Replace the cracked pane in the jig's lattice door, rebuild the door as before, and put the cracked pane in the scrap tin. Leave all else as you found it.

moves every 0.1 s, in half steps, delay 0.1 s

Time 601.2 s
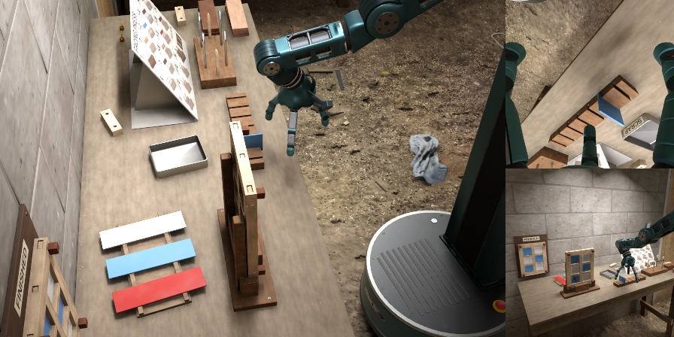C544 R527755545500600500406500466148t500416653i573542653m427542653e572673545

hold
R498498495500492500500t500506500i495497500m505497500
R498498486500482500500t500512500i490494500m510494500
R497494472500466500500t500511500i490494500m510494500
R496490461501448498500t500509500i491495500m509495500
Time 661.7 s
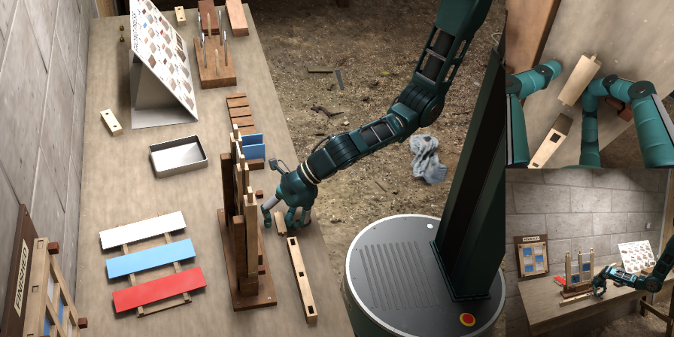C544 R521783491480598497597520516022t500456653i506503646m494503646e601730537

Rt500502499
R500498500t500504499i513507507m487507507
R502486500t500509500
R506474501t500512500m488507506
R508458499502500502500t500512500
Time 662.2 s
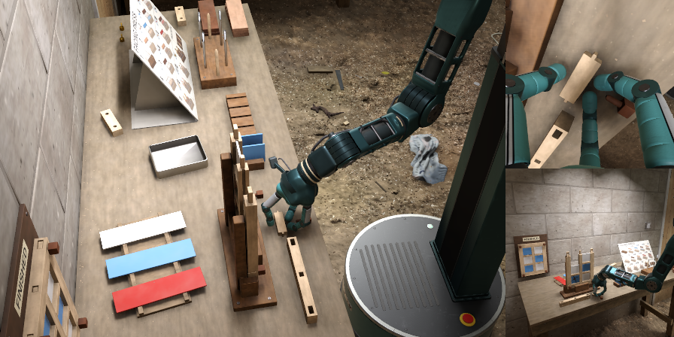C544 R521781491480598497597520516032t500465653i517510652m483510652e601730537

R505442495503498507500t500513500m498501501
R499434480506496511500t500501499i498499499m503499499
R492432462508496513500t500504498i492495497m508495497
R487428443506498513500t500504500i501500500m499500500
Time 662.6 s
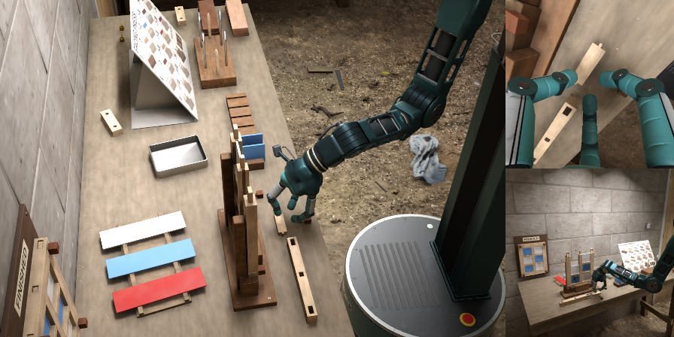C544 R521768487473596500595527519025t500474652i516509651m485509651e601730534

R487426431502500512500t500506499i497498498m503498498
R490422427498502512500t500509497i492496496m508496496
R493418432496502512500t500499500i503501501m497502501
R494414438492504511500t500498502
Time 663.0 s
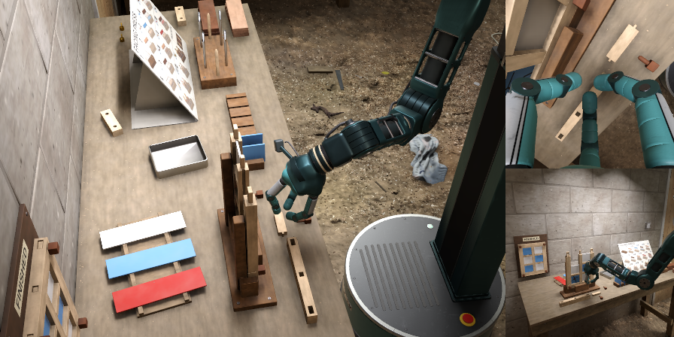C544 R519754475465594500592534518012t500482650i511506649m489506649e597726526

R495410444490504509500i507504503
R492410450491504507500
R485414457493504507500
R471428467493502507500
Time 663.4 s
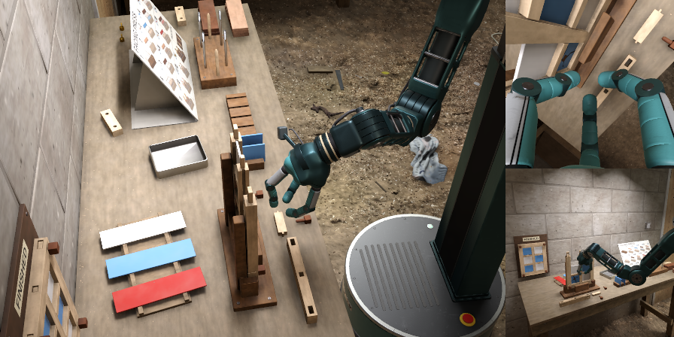C544 R517733462459591495590541513025t500478652i518510652m482510652e592718513

R460446475493500505500
R446472483495498503500
R439490488499496504500
R448502493502496502500
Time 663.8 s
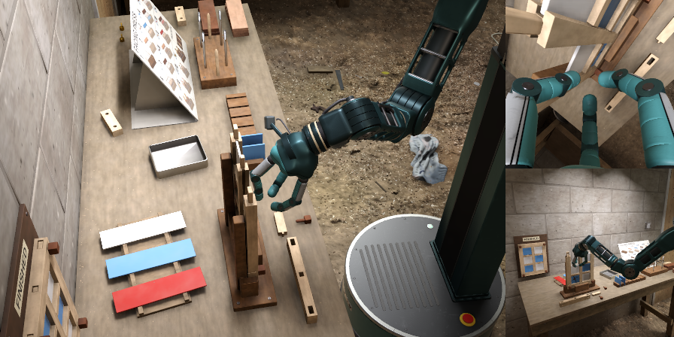C544 R508726458457590493589544512025t500478653i518510652m482510652e586713509

R464506494502496500500
R484504497
hold
hold
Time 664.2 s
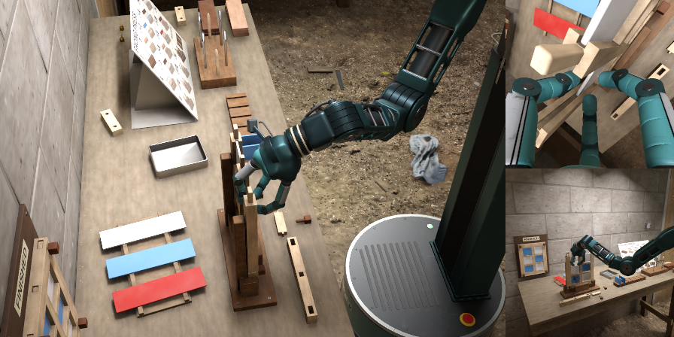C544 R501726457457590493589544515025t500478653i518510652m482510652e582710509

hold
hold
R494512499
R490522498500498502500
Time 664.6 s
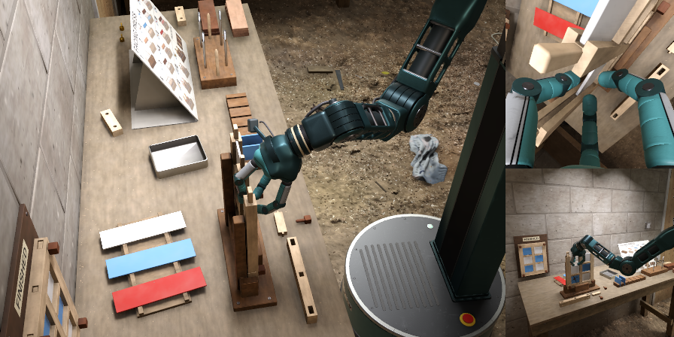C544 R501727457456590493588544515025t500478653i518510652m482510652e582710509

R490532500
R496534501
R500530502
R500522500
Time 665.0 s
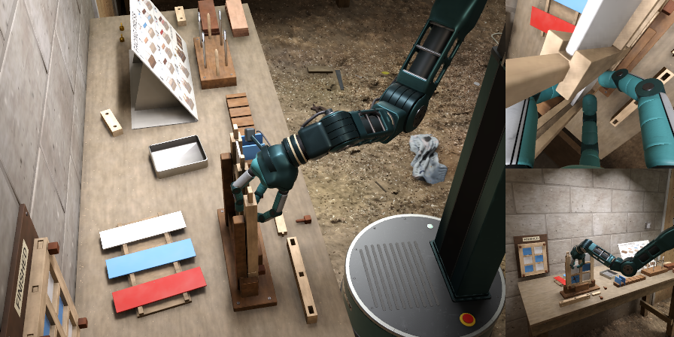C544 R500733457456589492588545515025t500478653i518510652m482510652e583711510

R500514500
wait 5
R500498500
hold
hold
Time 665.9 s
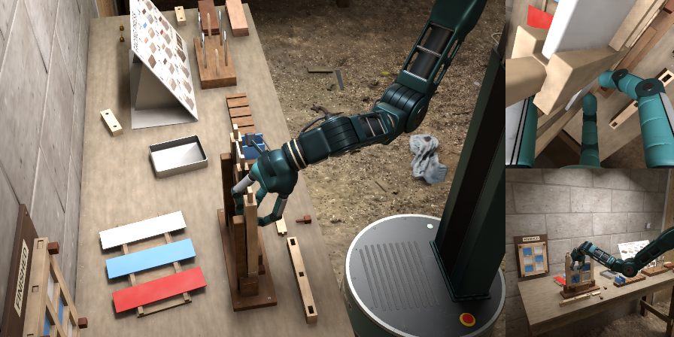C544 R500735457456589492588545515025t500478653i518510652m482510652e583712511

hold
Rt500505500i497498501m503498501
hold
Rt500505500i496498500m504498500
Rt500505500i495497500m505497500
Rt500505500i495497500m505497500
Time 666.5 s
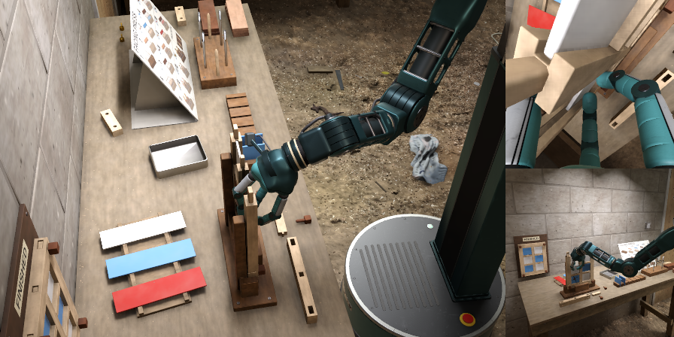C544 R500735457456589492588545515017t500484653i515508653m485509653e583712511

Rt500503500i495497500m505497500
Rt500500499i494496499m506497499
R500500500i493496499m506496499
Ri493496499m506496499
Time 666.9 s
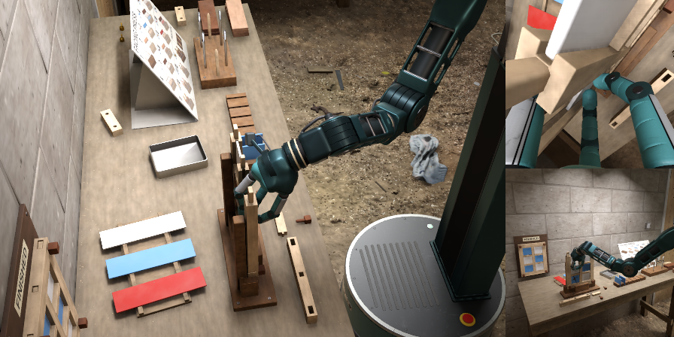C544 R500735457456589492588545515011t500484654i511506654m489506653e583712511

Rt500503499i496498499m504498499
Rt500507498i494497496m505497497
Rt500509496i492495494m507496495
hold
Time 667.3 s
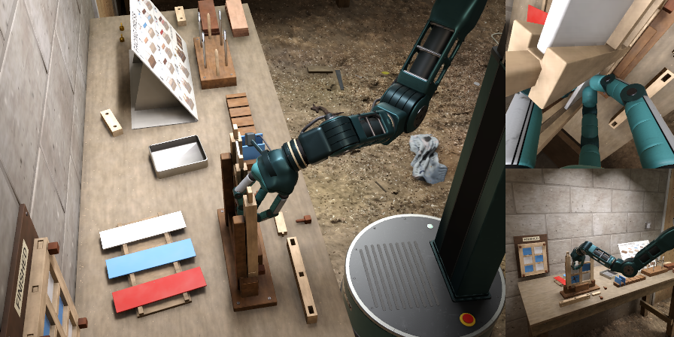C544 R500735457456589492588545515006t500483654i507504653m493504653e583712511

hold
Ri493496496
hold
hold
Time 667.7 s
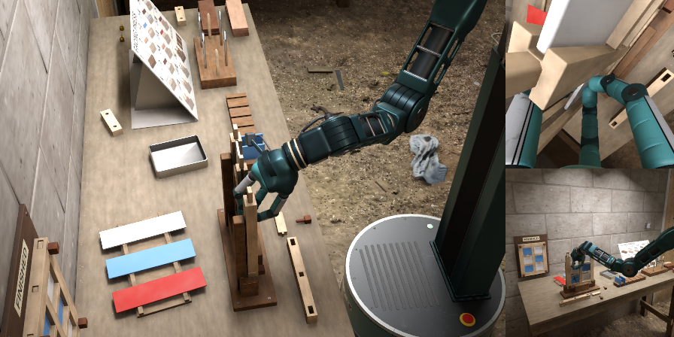C544 R500735457456589492588545515005t500483653i507504652m493504652e583712511

R498486500501500496500
R498472500502500490500
R496454499502500486500
R496442499503500482500
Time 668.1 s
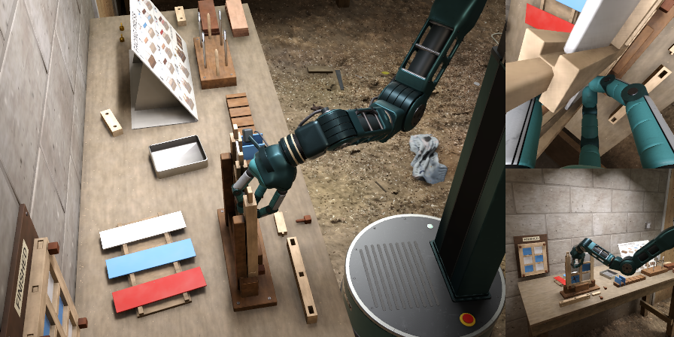C544 R500731457460592493590540516005t500483653i507504652m494504652e581710509

R496428499504500476500
R496422499505500472500
R494420499505500468500
R494420499507500469500
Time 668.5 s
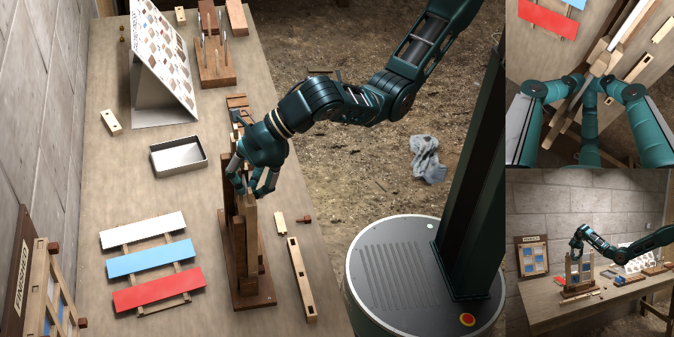C544 R499715457480598496596521517003t500485652i506504652m494504652e570693502

R496414499504500476500
R500412502
R504416503500500500500
R508424501499500506500
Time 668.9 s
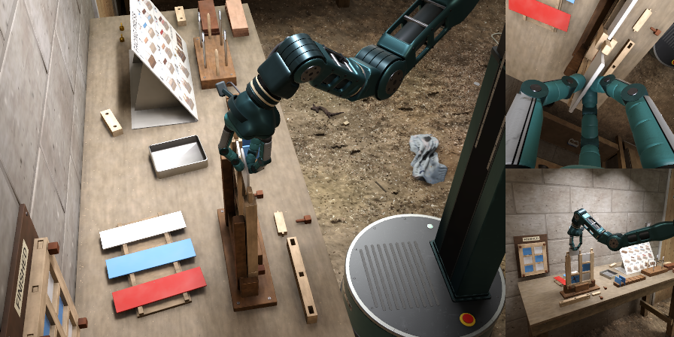C544 R499699457490599498598510517003t500486652i506504652m494504652e563680499

R510444504499506506500
R510462514502514502500
R516486539505526497500
R524506565503534494500
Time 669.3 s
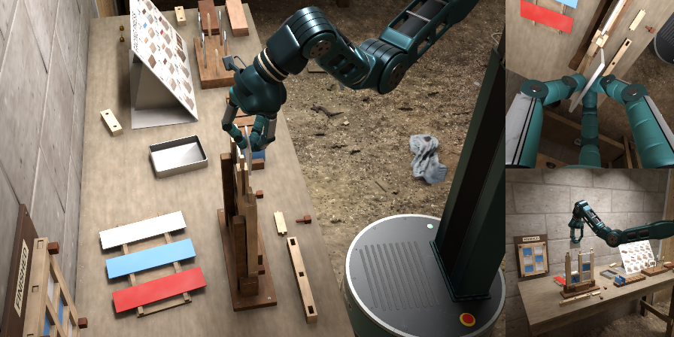C544 R501688459487599499599513510003t500486652i506504652m494504652e563675497

R526526587503536494500
R524538599503536496500
R519548605503536496500
R513554604503536496500
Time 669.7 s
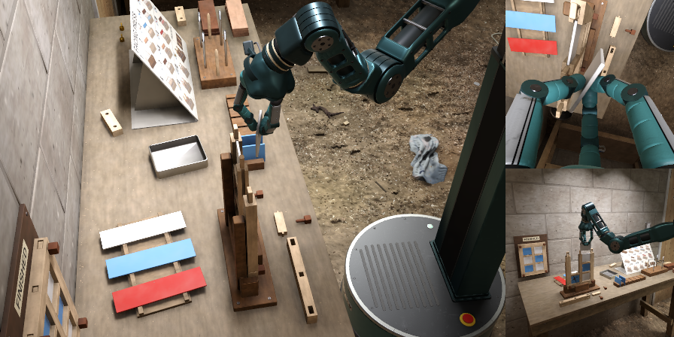C544 R506694477491600503598510485003t500486652i506504652m494504652e564684501

R508558601502536498500
R502562600504536499500
R496562599502534500500
R492564596502534500500
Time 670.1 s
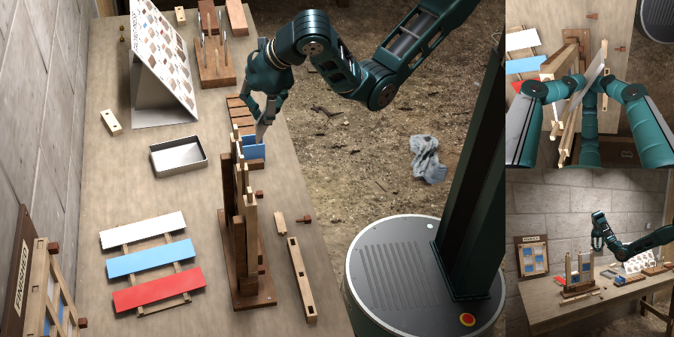C544 R508706498493600507591509460003t500486652i506504652m494504652e565697512

R487566593502536500500
R483566592502536502500
R479566590500536502500
R477568589500536502500
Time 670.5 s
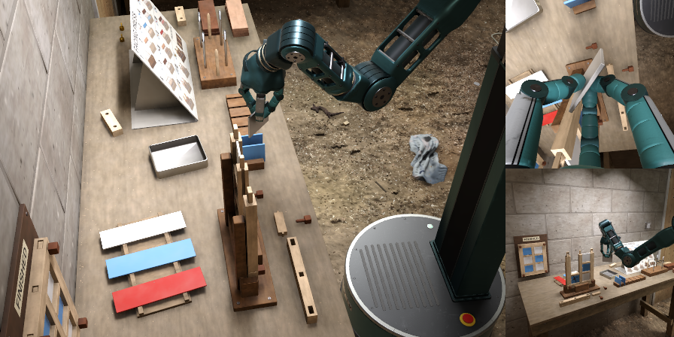C544 R505720518494599508578510439003t500486652i506504652m494504652e566707523

R475568589500536502500
R475568589500536502500
R477566589500536502500
R477566589500534502500
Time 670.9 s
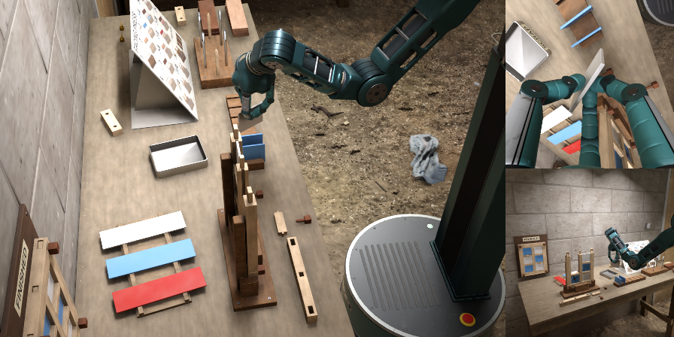C544 R500734536495599509559510420003t500486652i506504652m494504652e567712534

R479566590500532502500
R483566590500534502500
R485564593500534502500
R487560593500530502500
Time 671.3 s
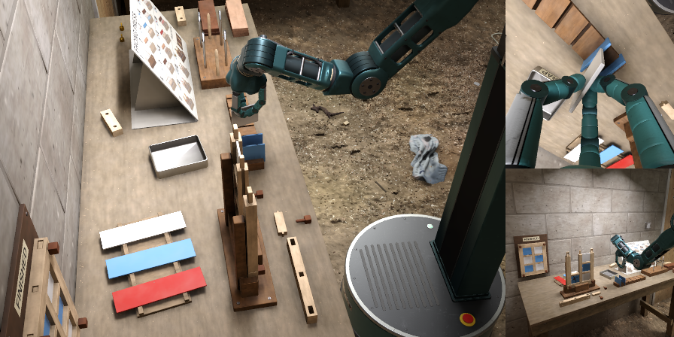C544 R495750558497600509535510407003t500486652i506504652m494504652e566713545

R490554585500526500500
R494548574500522500500
R495534552500516500500
R497522532502510502500
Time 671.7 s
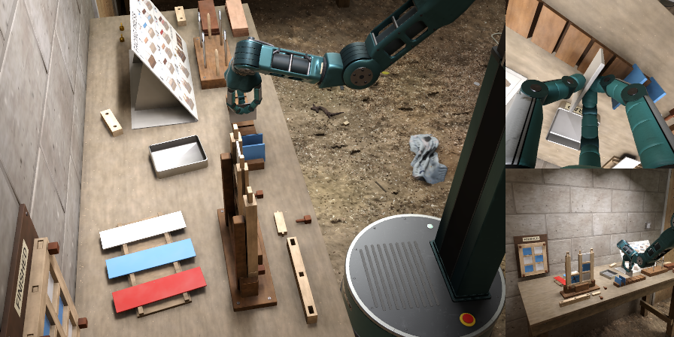C544 R494759573499600509521509403003t500486652i506504652m494504652e564712551

R499510516
hold
R500498500500500500500
hold
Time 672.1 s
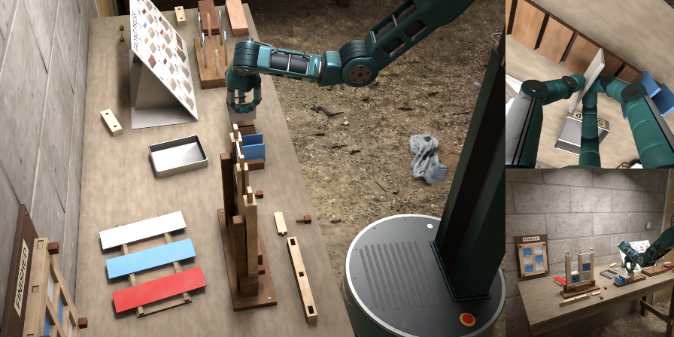C544 R494761576498599510517510402003t500486652i506504652m494504652e564712553

hold
R500512498498502498500
R500522498499502496500
R500524498
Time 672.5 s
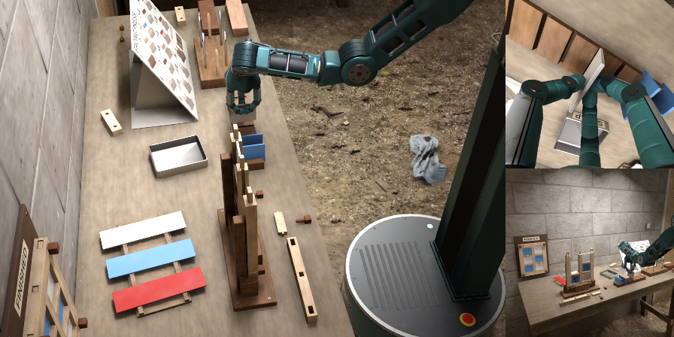C544 R494763575499600509517509402003t500486652i506504652m494504652e563711553

R500524500498500498500
R500522500
R500520500
R500520500
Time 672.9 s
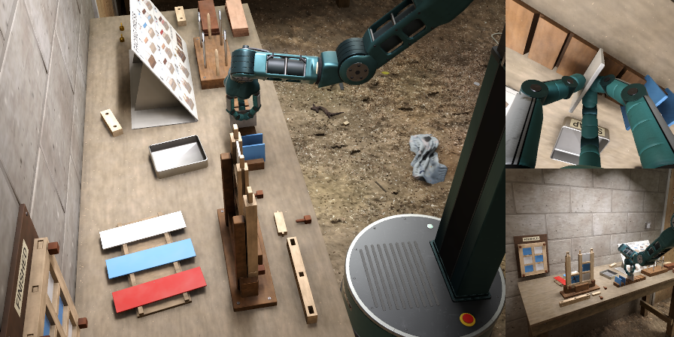C544 R494768575501600508517508402003t500486652i506504652m494504652e562710553

R500518500
R500510500
hold
hold
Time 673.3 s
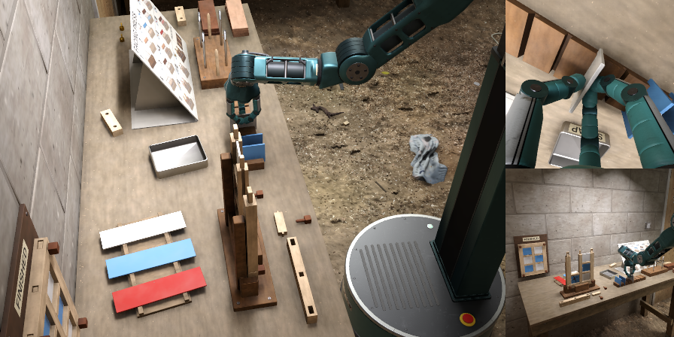C544 R494770575501600508517508402003t500486652i506504652m494504652e562710553

Rt500503499i497498498m503498498
Rt500501500i499500500m501500500
Rt500499500i501500500m499500500
Rt500498500i502501500m498501500
Rt500498500m498501500
Rt500497500i502501500m497501500
Rt500493500i510506500m491505500
Rt500495500m491505500
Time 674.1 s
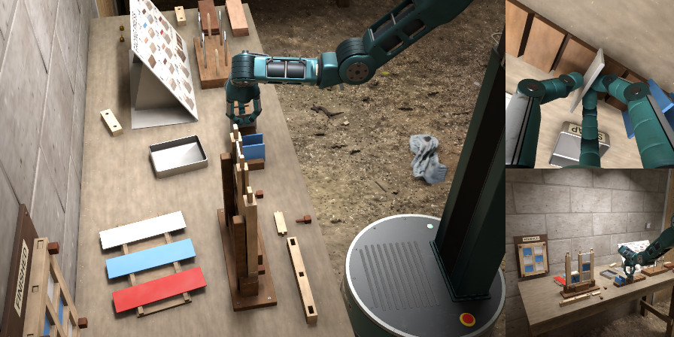C544 R494771575501600508517508402013t500480652i511506652m489506652e562710553

Rt500498500
Rt500501500
R500492500
R500476500
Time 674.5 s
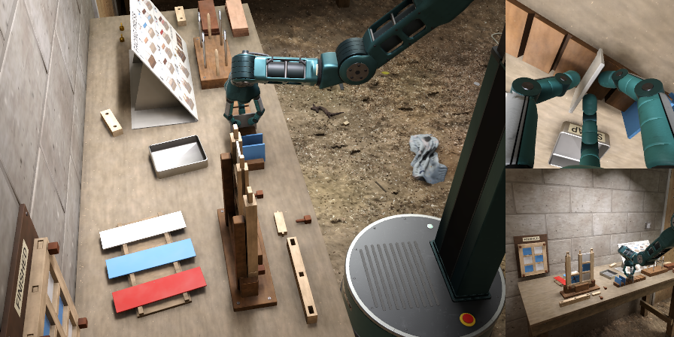C544 R494770575500600508517508402025t500479652i518510652m482510652e562710553

R500460498500498500500
R501450496502492502500
R505450481503482505500m499500500
R510460453507470507500
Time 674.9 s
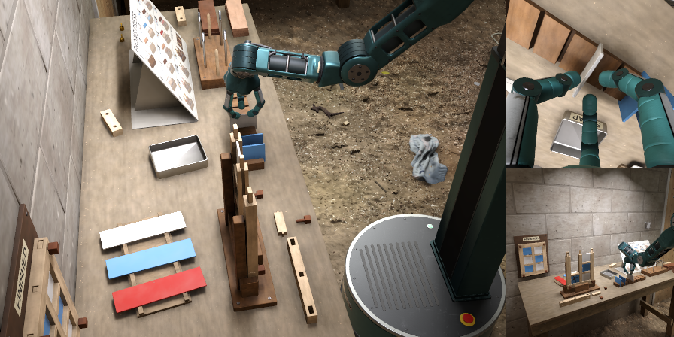C544 R494761574498600509523510403025t500479652i518511653m482510652e565712552

R516470426509462510500
R524476405509458510500
R531480396507460509500
R538484393506462511500
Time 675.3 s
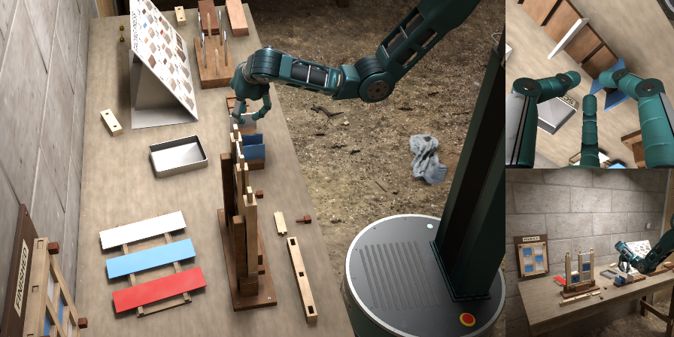C544 R498755555488598513548518414026t500479652i518511653m482511652e576720545

R540488395506466511500
R542488395507466509500
R544488396507466509500
R548488396507466509500
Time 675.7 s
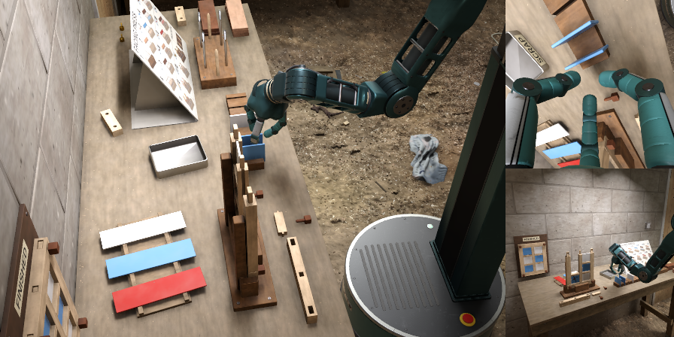C544 R505752536478597514564525427026t500479652i518511653m482511652e585725539

R547490398507466509500
R547488398507466509500
R545488398507466509500
R541488397507464509500
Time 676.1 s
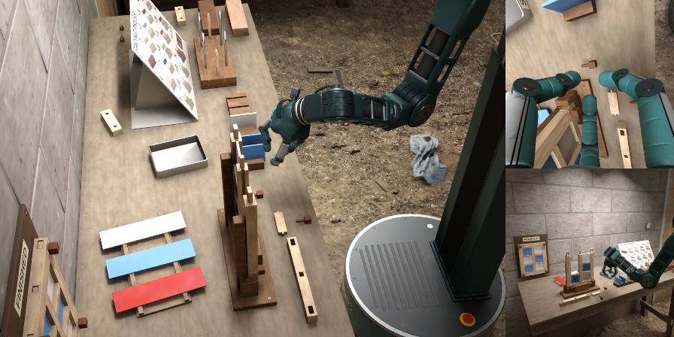C544 R516749512467593512579535449026t500479652i518511653m482511652e597728533

R537488397507462509500
R532486394507462509500
R520482392507460509500
R508480392507458507500
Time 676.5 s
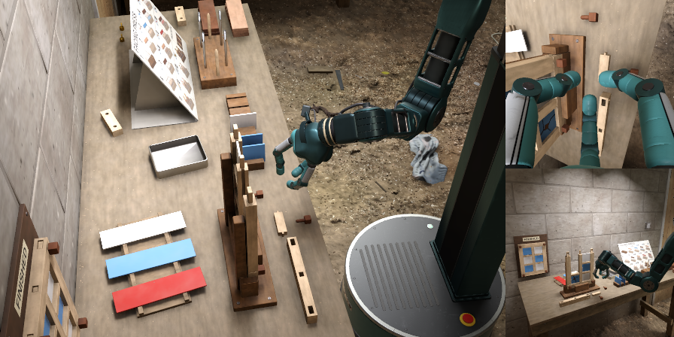C544 R522747493458591508586542471026t500479652i518511653m482511652e601728530

R489480393507456507500
R470480398505458507500
R457480408503462505500
R452482423502468502500
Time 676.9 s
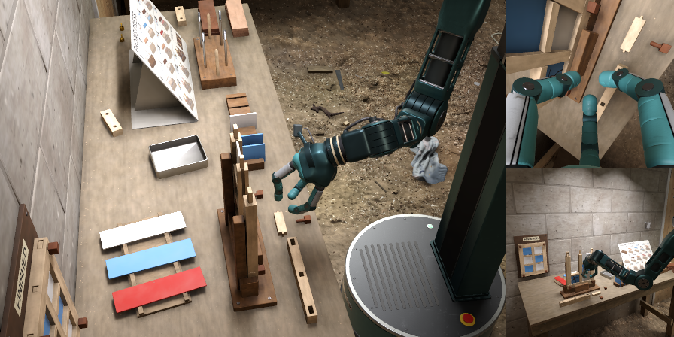C544 R519743470453588499588547500026t500479652i518511653m482511652e599725522

R455486442500476500500
R466490462500486500500
R479494480500492500500
hold
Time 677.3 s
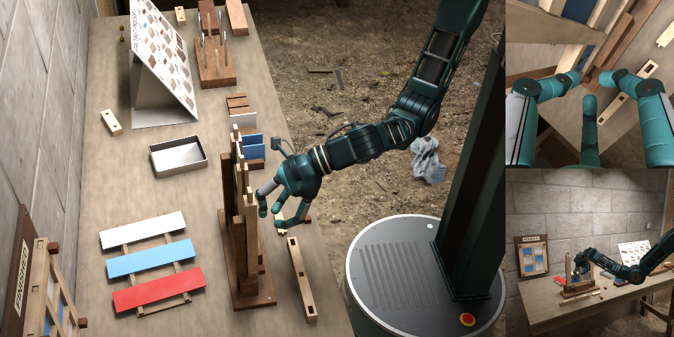C544 R511740459453588494587547514026t500479652i518511653m482511652e592719515

hold
hold
Rt500498499i497498499m503498499
Ri496498498m504498498
Rt500498499i496498498m504498498
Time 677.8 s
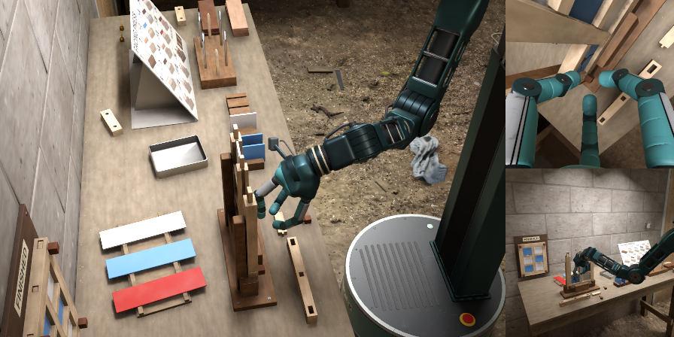C544 R510740459453588493587547515025t500478652i517510652m483510652e591719515

Rt500497500i496498498m504498498
Rt500496500i496498498m504498498
Rt500496500i496498498m504498498
Rt500496501i496498498m504498498
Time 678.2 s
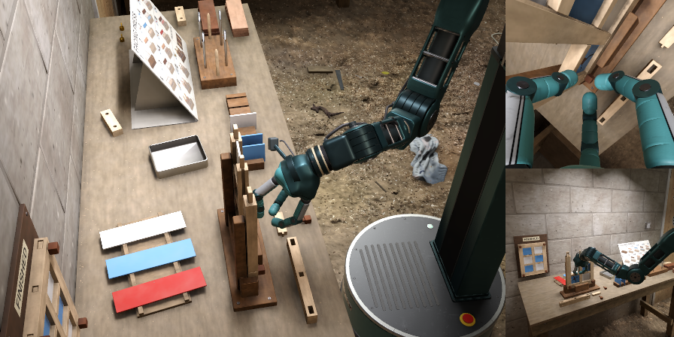C544 R510740459453588493587547515020t500474652i512507650m488507649e591719515

Rt500495501i496498498m504498498
Rt500495501i496498498m504498498
Rt500496500i496498498m504498498
Rt500496500i496498498m504498498
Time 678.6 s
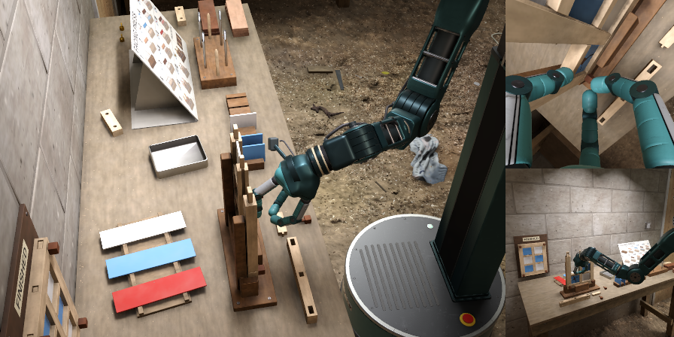C544 R510740459453588493587547515017t500468653i508505647m492505647e591719515

Rt500496500i496498498m504498498
R498500500t500491500i493496495m507496495
R488504498i493496495m507496495
R476510496498500500500i493496495m507496495
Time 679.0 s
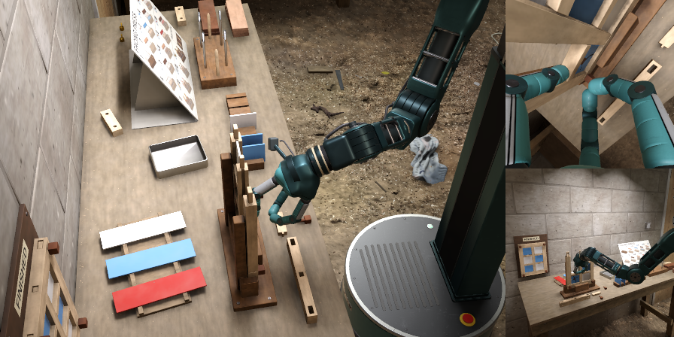C544 R510740459453588493587547515019t500461653i506504646m494504646e591718514

R466516494i493496495
R464524494
R474530496
R486534498
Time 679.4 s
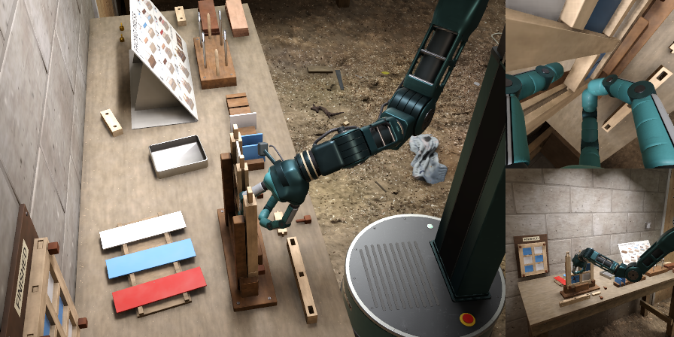C544 R504743457453588492587547514021t500458652i506503646m494504646e588717513

R492530499
R494522501
R496512501
R498504500
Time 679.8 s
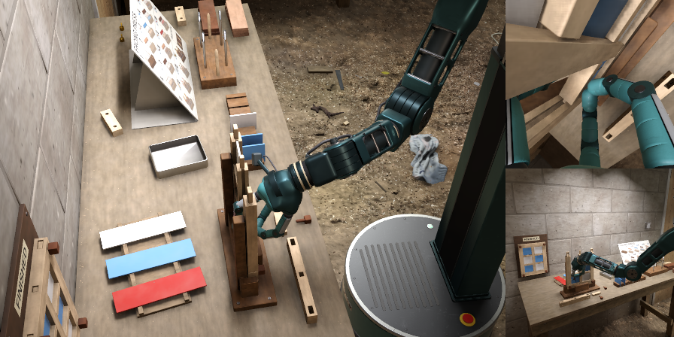C544 R502749457453588492587547514021t500458652i506503646m494504646e587716513

hold
hold
Rt500508500
Rt500504503
